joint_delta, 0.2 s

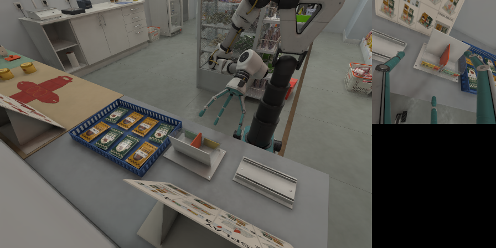R joints -9 28 -32 135 -22 -84 150, 474 -242 117, 71 -21 -67, -32 -95 -4, 175, tips 0 -95 200, 84 48 200, -82 47 200. Torso joints 418. Base. Camera 1026 -154 617, -68 -29 -68, -37 93 -3

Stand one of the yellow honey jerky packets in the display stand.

R495369575526509436495500t500498500i500500500m498501500
